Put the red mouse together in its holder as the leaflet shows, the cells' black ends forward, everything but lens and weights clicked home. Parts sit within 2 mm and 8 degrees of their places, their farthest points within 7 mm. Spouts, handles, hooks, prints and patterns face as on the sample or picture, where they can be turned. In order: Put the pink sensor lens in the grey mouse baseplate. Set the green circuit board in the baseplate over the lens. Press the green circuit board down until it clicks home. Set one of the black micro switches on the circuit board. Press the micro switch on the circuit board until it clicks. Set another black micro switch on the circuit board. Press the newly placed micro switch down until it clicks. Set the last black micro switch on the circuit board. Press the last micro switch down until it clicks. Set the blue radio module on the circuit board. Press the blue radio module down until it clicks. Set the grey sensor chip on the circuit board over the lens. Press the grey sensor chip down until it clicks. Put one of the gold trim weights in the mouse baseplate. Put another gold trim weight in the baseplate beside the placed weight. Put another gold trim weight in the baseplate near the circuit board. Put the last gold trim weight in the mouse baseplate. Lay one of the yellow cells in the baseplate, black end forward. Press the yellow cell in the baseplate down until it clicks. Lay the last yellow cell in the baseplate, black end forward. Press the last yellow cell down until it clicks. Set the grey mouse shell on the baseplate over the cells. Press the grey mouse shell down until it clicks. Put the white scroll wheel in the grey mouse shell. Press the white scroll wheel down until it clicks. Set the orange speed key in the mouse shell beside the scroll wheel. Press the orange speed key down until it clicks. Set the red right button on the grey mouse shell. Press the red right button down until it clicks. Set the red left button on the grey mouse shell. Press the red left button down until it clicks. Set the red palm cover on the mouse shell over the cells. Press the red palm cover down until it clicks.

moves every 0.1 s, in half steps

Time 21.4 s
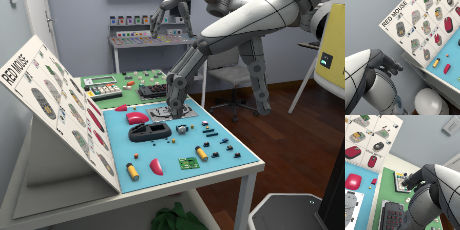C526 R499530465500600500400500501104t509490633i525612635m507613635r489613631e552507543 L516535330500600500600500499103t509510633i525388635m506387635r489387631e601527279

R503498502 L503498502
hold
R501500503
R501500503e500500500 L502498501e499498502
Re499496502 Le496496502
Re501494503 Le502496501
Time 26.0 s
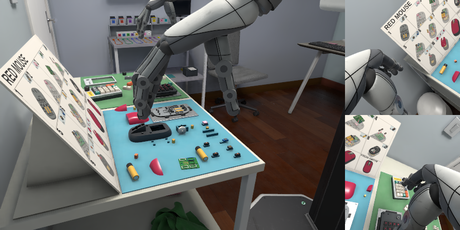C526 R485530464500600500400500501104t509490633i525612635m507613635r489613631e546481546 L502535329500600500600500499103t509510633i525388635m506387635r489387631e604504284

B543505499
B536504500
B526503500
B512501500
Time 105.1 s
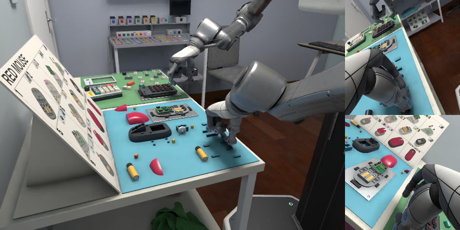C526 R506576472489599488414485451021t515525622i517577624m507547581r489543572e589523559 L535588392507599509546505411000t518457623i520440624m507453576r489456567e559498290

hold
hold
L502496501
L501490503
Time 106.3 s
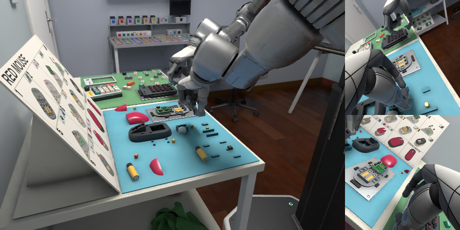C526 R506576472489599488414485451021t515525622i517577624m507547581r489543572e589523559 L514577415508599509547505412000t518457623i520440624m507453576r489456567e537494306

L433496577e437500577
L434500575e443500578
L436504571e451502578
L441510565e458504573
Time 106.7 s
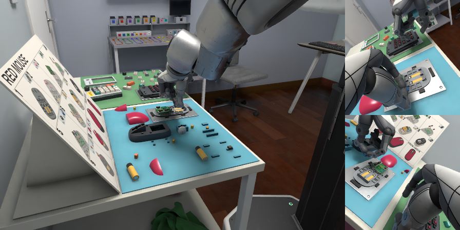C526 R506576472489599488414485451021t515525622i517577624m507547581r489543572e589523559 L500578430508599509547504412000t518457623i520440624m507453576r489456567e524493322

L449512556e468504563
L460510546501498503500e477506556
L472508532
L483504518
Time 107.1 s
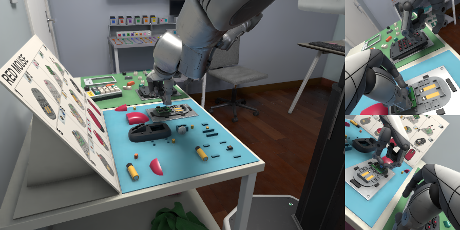C526 R506576472489599488414485451021t515525622i517577624m507547581r489543572e589523559 L492581440507599509547505412000t518457623i520440624m507453576r489456567e518494334

L493502508
hold
hold
hold
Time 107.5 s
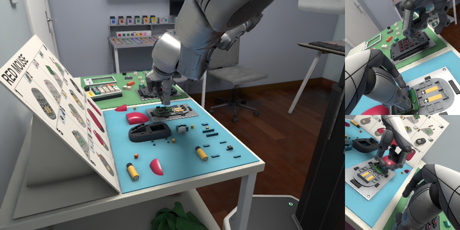C526 R506576472489599488414485451021t515525622i517577624m507547581r489543572e589523559 L491581440507599509547505412000t518457623i520440624m507453576r489456567e518494336

hold
hold
L502498497
hold
L502498497
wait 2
L503502499
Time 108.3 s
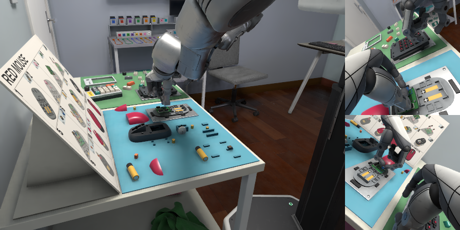C526 R506576472489599488414485451021t515525622i517577624m507547581r489543572e589523559 L491581440507599510547505412000t518457623i520440624m507453576r489456567e518494335

L503506499500502500500
L503510499
L500512500
L503510499
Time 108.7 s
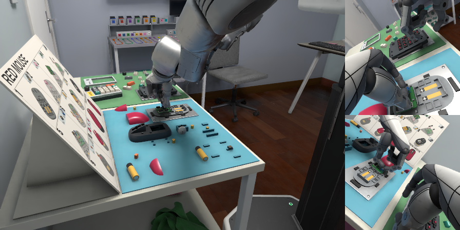C526 R506576472489599488414485451021t515525622i517577624m507547581r489543572e589523559 L491583440507599509547505412000t518457623i520440624m507453576r489456567e518495336

L503504499
hold
hold
Lt500498499i500502499
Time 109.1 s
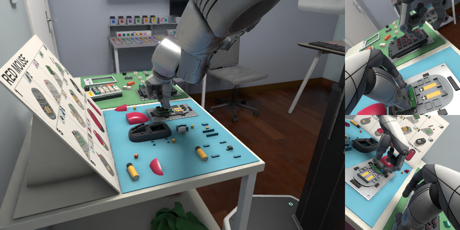C526 R506576472489599488414485451021t515525622i517577624m507547581r489543572e589523559 L491584440507599509546505412000t518457623i520440624m507453576r489456567e519496336

Lt500501500i500501500
Li500499500
Lt500501500
Lt500501500i500498500
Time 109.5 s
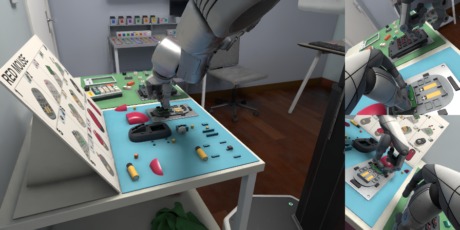C526 R506576472489599488414485451021t515525622i517577624m507547581r489543572e589523559 L491584440507599509546505412000t518458623i520439624m507453576r489456567e519496336

Lt500502500i500498500
Lt499506500i499495500m500500502r500500502
Li499497500m500500503r500500503
Lt499503500m500500503r500500503
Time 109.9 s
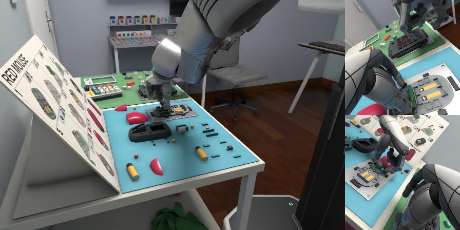C526 R506576472489599488414485451021t515525622i517577624m507547581r489543572e589523559 L491584440507599509546505412003t517463623i519435624m507453578r489456569e519496336

Lt500501499m500500502r500500502
L501496498m500500502r500500502
L501492498
L501490498
L503490499
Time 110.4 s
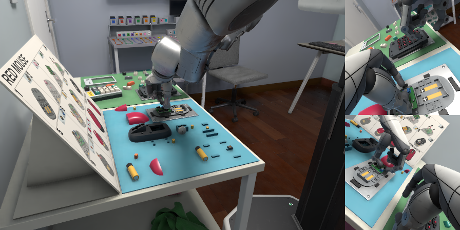C526 R506576472489599488414485451021t515525622i517577624m507547581r489543572e589523559 L491583440507599509546505412003t517464622i519435624m507454580r489456571e518495336

L503492499
hold
hold
hold
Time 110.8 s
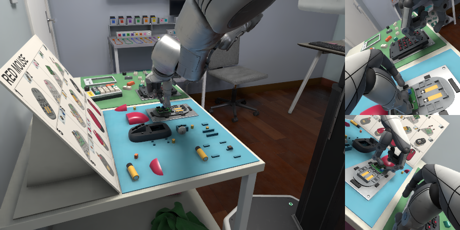C526 R506576472489599488414485451021t515525622i517577624m507547581r489543572e589523559 L491582440507599509546505412003t517464622i519435624m507454580r489456571e518495336

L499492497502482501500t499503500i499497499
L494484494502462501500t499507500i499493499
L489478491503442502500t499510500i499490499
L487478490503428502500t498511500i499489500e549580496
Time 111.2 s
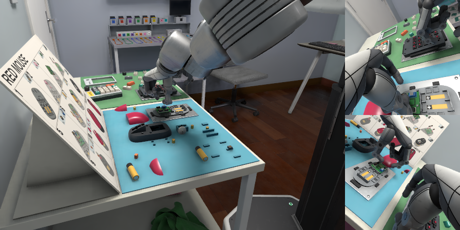C526 R506576472489599488414485451021t515525622i517577624m507547581r489543572e589523559 L489579439503599513571506430015t516471622i518427623m507453580r489456571e524504333

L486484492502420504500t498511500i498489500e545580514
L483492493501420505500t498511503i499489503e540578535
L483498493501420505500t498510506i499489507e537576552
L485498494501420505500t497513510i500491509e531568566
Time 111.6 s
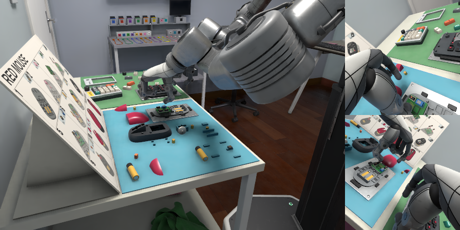C526 R506576472489599488414485451021t515525622i517577624m507547581r489543572e589523559 L485578438494599514598509481036t513485626i516412629m507453580r489456571e533520338

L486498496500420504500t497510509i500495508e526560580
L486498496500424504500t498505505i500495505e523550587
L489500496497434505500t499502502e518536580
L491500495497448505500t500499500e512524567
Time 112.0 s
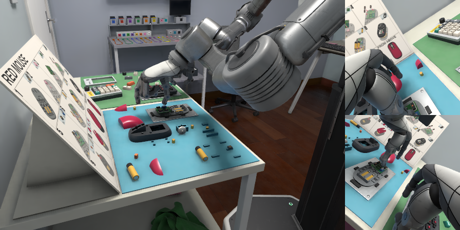C526 R506576472489599488414485451021t515525622i517577624m507547581r489543572e589523559 L482578437486599509596511526046t512492634i516406635m507453580r489456571e538531354

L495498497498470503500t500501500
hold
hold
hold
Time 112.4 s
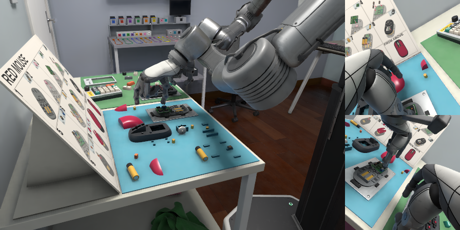C526 R506576472489599488414485451021t515525622i517577624m507547581r489543572e589523559 L481578437484599506591512539047t511493634i516405635m507453580r489456571e539532359

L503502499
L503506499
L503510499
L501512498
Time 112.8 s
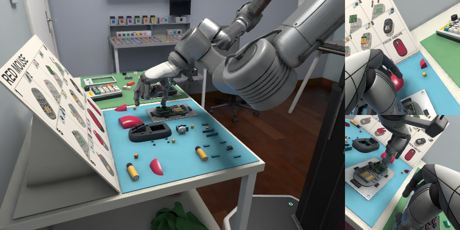C526 R506576472489599488414485451021t515525622i517577624m507547581r489543572e589523559 L481579437484599506591512539047t511493634i516405635m507453580r489456571e540533359

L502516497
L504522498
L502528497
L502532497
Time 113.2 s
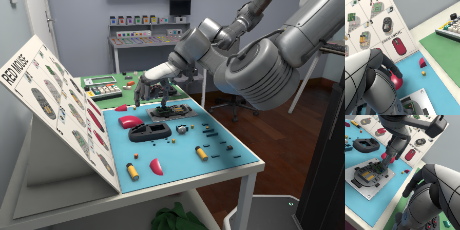C526 R507576472489599488414484451021t515525622i517577624m507547581r489543572e589523559 L481579437485599507592511538046t512492633i516405635m507453580r489456571e540533359

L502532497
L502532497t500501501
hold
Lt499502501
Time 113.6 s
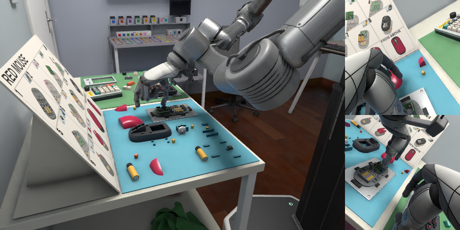C526 R507576472489599488414484451021t515525622i517577624m507547581r489543572e589523559 L481580437487599508592509538046t512492633i516405635m507453580r489456571e540533359

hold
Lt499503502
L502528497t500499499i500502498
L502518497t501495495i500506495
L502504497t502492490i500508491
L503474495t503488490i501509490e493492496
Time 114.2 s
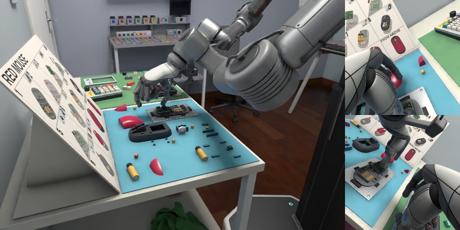C526 R506576472489599488414485451021t515525622i517577624m507547581r489543572e589523559 L481580437487599507592509538038t513487629i516412630m507453580r489456571e540533359

L510442490499506506500t503489493i501509493e485482482
L527430474498518503500t502491497i501510497e489478452
L543438458499532502500t501494500i501511500e496476419
L557452441500546500500i501511500e507470384
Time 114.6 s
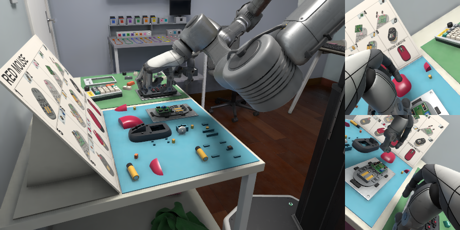C526 R507576472489599488414484451021t515525622i517577624m507547581r489543572e589523559 L486568433485599508596512527020t515476622i517424624m507453580r489456571e538529349

L571464425501558498500t500497500i500505500e519458356
L579476419499564497500t501497500i501505500e530444344
L582484418499566497500t501495500e541430346
L584490419499568497500t501495500e551418352
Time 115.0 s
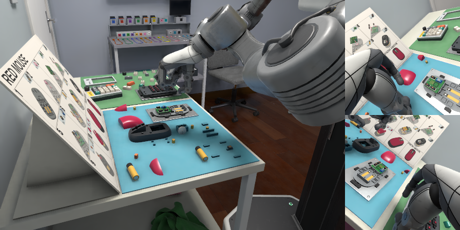C526 R506576472489599488414485451021t515525622i517577624m507547581r489543572e589523559 L501563417490599513598512484013t516472622i518432624m507453580r489456571e544519318

L584496419499568497500t501495500i500501500e557408362
L581502420499566497500t500498500e558400379
L576510424500562496500t501494498i501507497m500500499r500500499
L571522430500556496500t500498500i499500500m500499500r500501500
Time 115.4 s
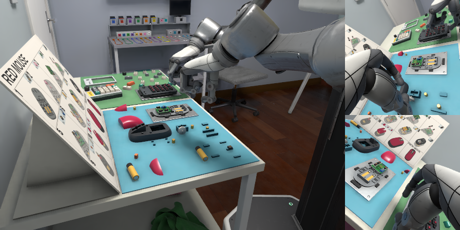C526 R506576472489599488414485451021t515525622i517577624m507547581r489543572e589523559 L518563401498599514580510441007t517467622i519434623m507453580r489456571e556500293

L563536439499552497500t500496499i500503499r500500499
L556550447501546498500t500500501i499497501r500500501
L548560454501540498500
L543560458499534497500
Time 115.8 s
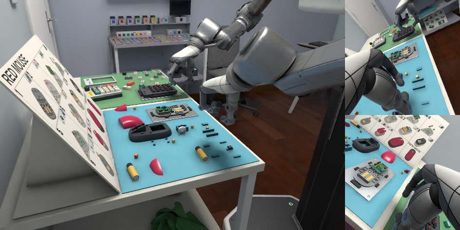C526 R506576472489599488414485451021t515525622i517577624m507547581r489543572e589523559 L530573389503599514556510418005t517465622i518434623m507453580r489457571e564490285

L537552464499530497500
L528538475499522497500
L519524483500514500500
L509510492500506500500
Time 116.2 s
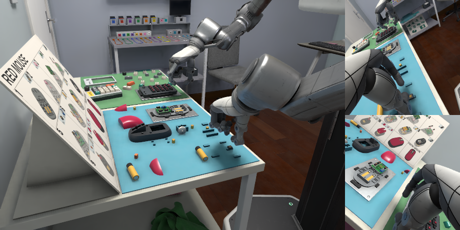C526 R506576472489599488414485451021t515525622i517577624m507547581r489543572e589523559 L536581383506599513541509409006t517465622i518434623m507453580r489457572e565488284

hold
hold
hold
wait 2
L501500503
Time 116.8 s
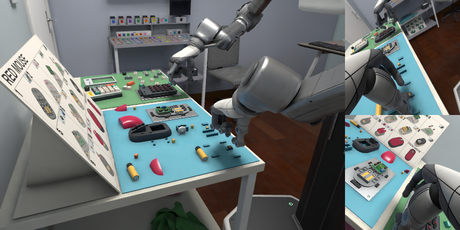C526 R506576472489599488414485451021t515525622i517577624m507547581r489543572e589523559 L536582383506599513541509409006t517465622i518434623m507453580r489457572e565488284

hold
hold
L502498501
hold
Le514514499
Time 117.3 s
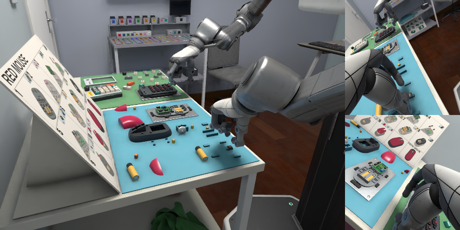C526 R506576472489599488414485451021t515525622i517577624m507547581r489543572e589523559 L536582383506599512541509409006t517465622i518434623m507453580r489457572e564488284

Le531524495
Le540532495
Le541534496
Le545538498
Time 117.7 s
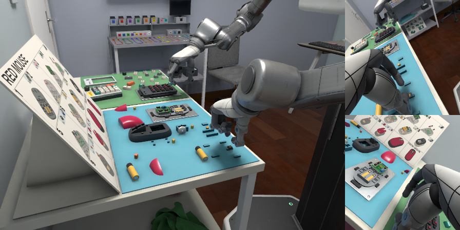C526 R507576472489599488414485451021t515525622i517577624m507547581r489543572e589523559 L536582383506599513541509409006t517465622i518434623m507453580r489457572e572494283

Le550544501
Le554550506
Le555552509
hold
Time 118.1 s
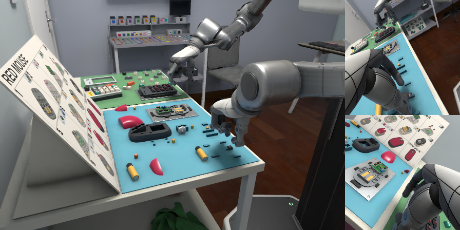C526 R506576472489599488414485451021t515525622i517577624m507547581r489543572e589523559 L536582383507599513541509409006t517465622i518434623m507453580r489457572e583504283

Le513516505
hold
hold
hold
L502504501
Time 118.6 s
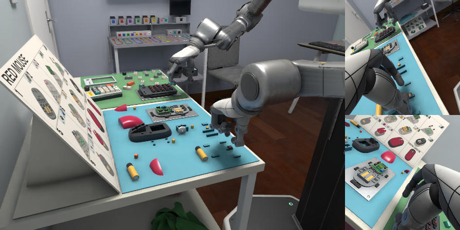C526 R506576472489599488414485451021t515525622i517577624m507547581r489543572e589523559 L536582384506599513541509409006t517465622i518434623m507453580r489457572e585506284

L502510501
L503520499499502502500
L503524499
L502524501
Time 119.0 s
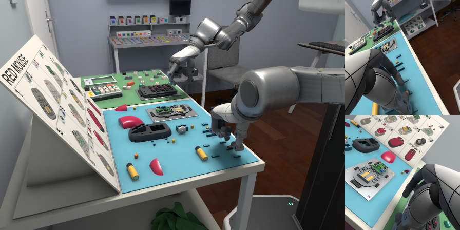C526 R506576472489599488414485451021t515525622i517577624m507547581r489543572e589523559 L536586383506599512540509409006t517465622i518434623m507453580r489457572e585507285

L502522501
L502514501
L502506501
hold
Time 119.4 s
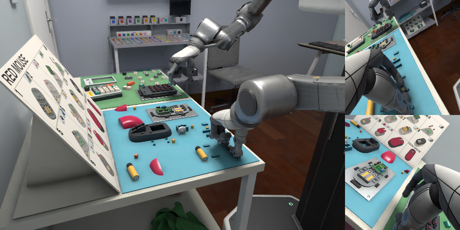C526 R506576472489599488414485451021t515525622i517577624m507547581r489543572e589523559 L536589384506599512540509409006t517465622i518434623m507453580r489457572e586509286

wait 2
Lt500497500i500503500
Lt501495500i501504500
Lt501495500i501504500
Lt501495500i501504500
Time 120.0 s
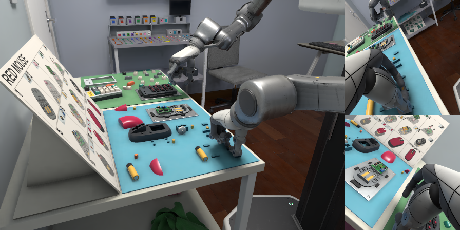C526 R506576472489599488414485451021t515525622i517577624m507547581r489543572e589523559 L536589384506599512540509409001t518461622i519437623m507453580r489457572e586509286

L501500498t500499500i500502500
Lt500497499i500502499m500500499r500500499
Lm500500497r500500497
L502500501t500496499i500503499m500500496
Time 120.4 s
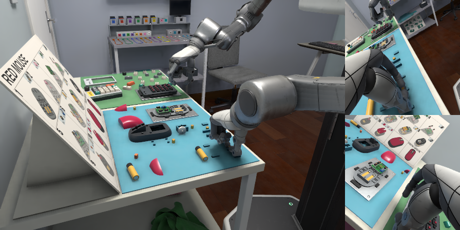C526 R506576472489599488414485451021t515525622i517577624m507547581r489543572e589523559 L536589383506599512540509409000t518460622i519437624m507452579r489457571e586509286

Lr500500497
Lm500500497r500500497
Lt500497499
L502496501
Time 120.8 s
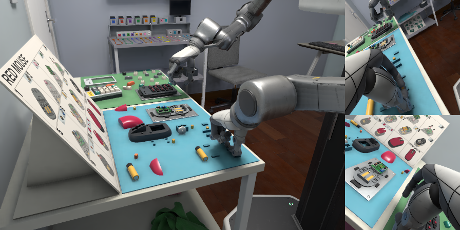C526 R506576472489599488414485451021t515525622i517577624m507547581r489543572e589523559 L536589383506599512540509409000t518460622i519437624m507452575r489456567e586509286

L501492503500502500500t500497499m500500499r500499499
L494484510500508500500
L482474524500518500500
L466466543500534500500
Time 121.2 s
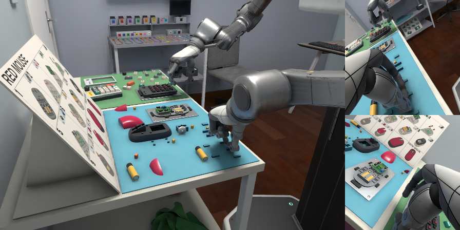C526 R507576472489599488414485451021t515525622i517577624m507547581r489543572e589523559 L534586386506599512534509406000t518460622i519437624m507452574r489456566e579507286

L452462560500550500500
L442464573498560499500e327442564
L436468579498564499500e331450589
L436476583500568500500e349468609
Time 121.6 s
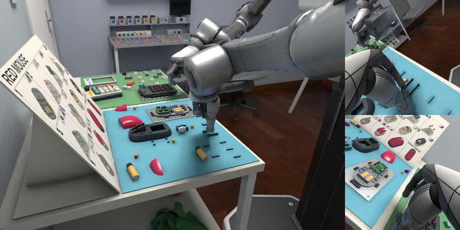C526 R506576472489599488414485451021t515525622i517577624m507547581r489543572e589523559 L522580400510599508495508400000t518460622i519437624m507452574r489456566e547497298

L435484585500568500500
L437490586500568500500
L438496584498566499500
L439500582498566499500t500497499i501504498
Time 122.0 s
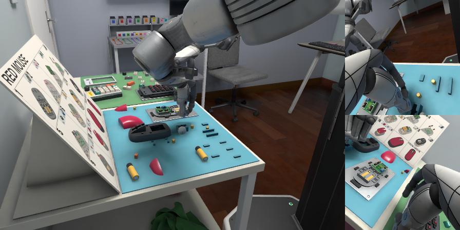C526 R506576472489599488414485451021t515525622i517577624m507547581r489543572e589523559 L509578417513599502448508415000t518460622i519437624m507452574r489456566e524497325

L441506579500564500500
L445510572500558500500
L451512564499552502500
L461512551499542502500
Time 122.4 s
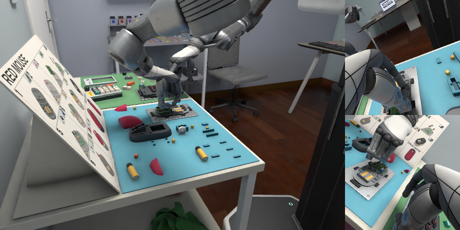C526 R506576472489599488414485451021t515525622i517577624m507547581r489543572e589523559 L497580432514599497417510445000t518460622i519438624m507452574r489456566e515499359

L473510535498530503500
L486506517498518503500
hold
hold
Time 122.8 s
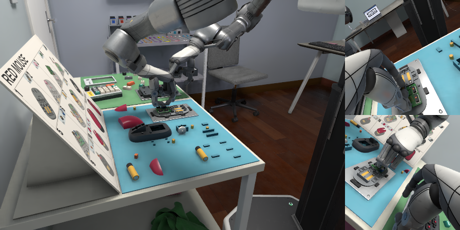C526 R506576472489599488414485451021t515525622i517577624m507547581r489543572e589523559 L493582438513599494410509458000t518460622i519438624m507452574r489456566e515500375

L502498497
hold
hold
hold
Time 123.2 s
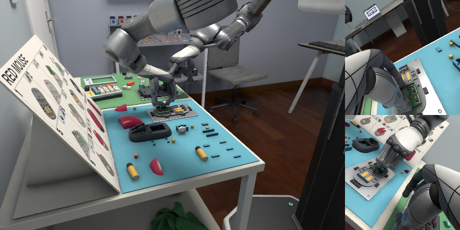C526 R506576472489599488414485451021t515525622i517577624m507547581r489543572e589523559 L493582438512599494410509458000t518460622i519438624m507452574r489456566e515499375

L503498495
Lt499497499
hold
hold
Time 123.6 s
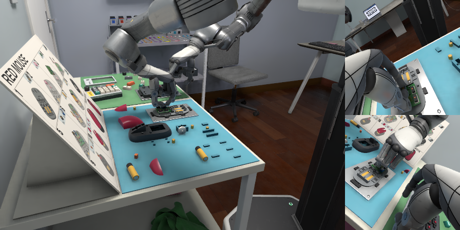C526 R506576472489599488414485451021t515525622i517577624m507547581r489543572e589523559 L493582437512599494410509458000t518460622i519438624m507452574r489456566e514499374

hold
L504500498
L504504498t499497499
L504508498t499497499
L504510498t499497499
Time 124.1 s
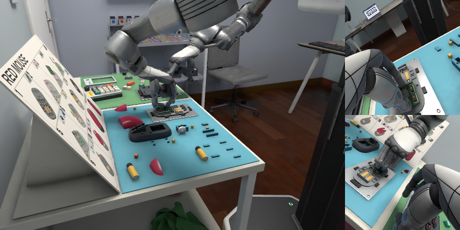C526 R506576472489599488414485451021t515525622i517577624m507547581r489543572e589523559 L493584437512599494410509458000t518460622i519438624m507452574r489456566e515500374

L502508497t499497499
L502506497t499497499
Lt499497499
L503498499502502501500t499497499
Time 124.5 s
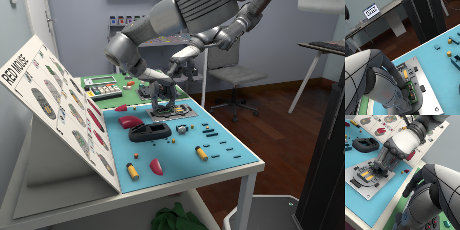C526 R506576472489599488414485451021t515525622i517577624m507547581r489543572e589523559 L493585437512599494410509458000t518460622i519438624m507452574r489456566e515501375

Lt499497499e498494511
Lt499498499
Lt499497499
Lt499498500i500503499
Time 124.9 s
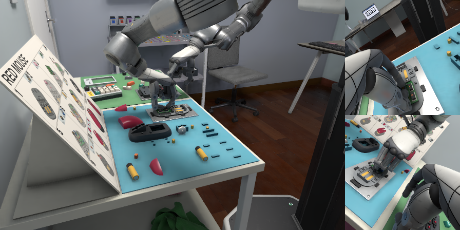C526 R506576472489599488414485451021t515525622i517577624m507547581r489543572e589523559 L493585437512599495409509459000t518460622i519438624m507452574r489456566e515500376

L504498498t500499500i500501500
Lt500501500i500499500
hold
Lt500501500i500499500
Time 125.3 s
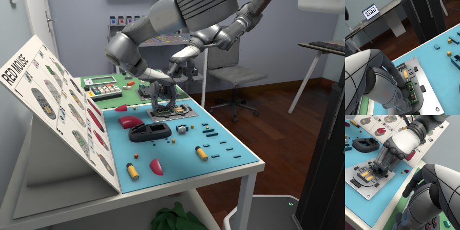C526 R506576472489599488414485451021t515525622i517577624m507547581r489543572e589523559 L493585437512599495409509459000t518461622i519436624m507452574r489456566e515500375

Lt500501500i500499500
Lt500503500i500497500
Lt500504500
Li500499500
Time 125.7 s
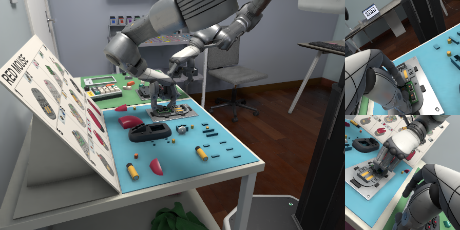C526 R506576472489599488414485451021t515525622i517577624m507547581r489543572e589523559 L493585437512599495409509459004t517464622i519434624m507452574r489456566e515500375

Lm500500502r500500502
hold
L501494498
L501488498
L504486498m500500501r500501501
